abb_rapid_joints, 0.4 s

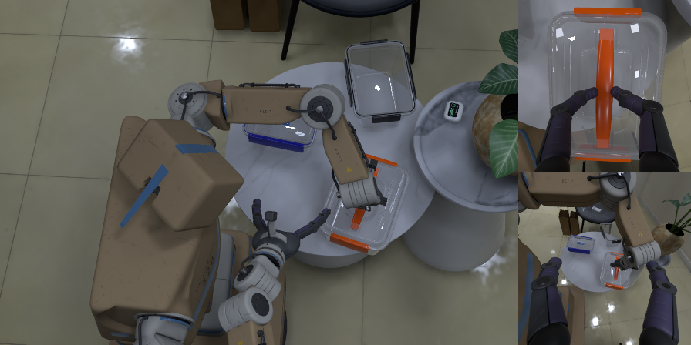R joints 130 31 -73 135 -45 0 -139, 295 45 492, 19 85 -50, 98 -14 14, 126, tips 0 -74 146, 0 74 147. L joints 111 4 -127 82 -74 8 -27, 466 234 130, 7 34 -94, 98 -21 -1, 17, tips 0 17 145, 0 -16 145. Torso joints 227. Camera 368 -532 1945, -9 41 -91, 99 8 -6
T_ROB_R: MoveAbsJ [130.2,30.7,-72.7,135.5,-45.0,0.0,-139.5], vmax, fine, tool0;
T_ROB_R: g_MoveTo 126.1;
T_ROB_R: Set_thumb [0.0,-74.4,146.1];
T_ROB_R: Set_index [0.0,73.6,146.7];
T_ROB_L: MoveAbsJ [111.2,4.0,-127.2,82.1,-73.8,7.7,-26.9], vmax, fine, tool0;
T_ROB_L: g_MoveTo 16.6;
T_ROB_L: Set_thumb [0.0,16.7,144.5];
T_ROB_L: Set_index [0.0,-16.5,145.3];
Set_torso [227.1];

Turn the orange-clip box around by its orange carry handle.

T_ROB_L: MoveAbsJ [111.1,4.3,-127.3,82.2,-73.8,7.5,-27.0], vmax, fine, tool0;
T_ROB_L: g_MoveTo 1.9;
T_ROB_L: Set_thumb [0.0,11.3,142.5];
T_ROB_L: Set_index [0.0,-7.4,141.8];
